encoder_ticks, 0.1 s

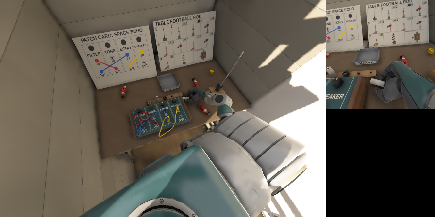R joints -23 16 37 103 68 -56 0, 379 -366 754, 33 58 -74, 88 -48 1, 13, tips 16 27 124, 15 66 125, 7 44 67, -10 41 61, -22 40 55. Torso joints 697. Head -30 63. Camera 105 -35 1398, 39 -22 -89, -50 -87 0
1783,2225,2472,3224,2821,1415,2044,13,16,27,124,15,66,125,7,44,67,-10,41,61,-22,40,55,697,1708,2764

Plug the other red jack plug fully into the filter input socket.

1785,2223,2469,3214,2824,1420,2034,14,15,26,124,15,67,125,7,42,71,-10,41,63,-21,38,58,697,1708,2764
